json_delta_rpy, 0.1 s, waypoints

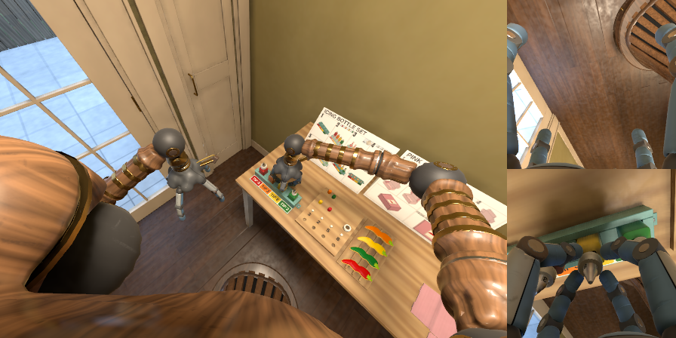R 605 9 107, -1 0 -100, -100 4 1, 39, tips 0 -29 179, 29 0 179, 0 29 179, -29 0 179. L 365 340 268, -1 0 -100, 0 -100 0, 195, tips 0 110 179, 110 0 179, 0 -110 179, -110 0 179. Base. Camera 104 23 934, 53 16 -83, 29 -96 0

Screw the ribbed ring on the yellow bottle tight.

{"right": {"position": {"x": -0.6, "y": 0.5, "z": -0.1}, "rotation": {"roll": 0.0, "pitch": 0.0, "yaw": -0.5}, "grip": 0.18, "thumb": {"thumb_x": 0.0, "thumb_y": 3.0, "thumb_z": 0.0}, "index": {"index_x": -4.0, "index_y": 0.0, "index_z": 0.0}, "middle": {"middle_x": 0.0, "middle_y": -5.0, "middle_z": -1.0}, "ring": {"ring_x": 3.0, "ring_y": 0.0, "ring_z": 0.0}}, "left": {"position": {"x": 0.3, "y": 0.1, "z": 0.0}, "rotation": {"roll": 0.0, "pitch": -0.1, "yaw": 0.0}}, "base": {"forward": 0.2, "left": -0.2, "turn_left": 0.0}}
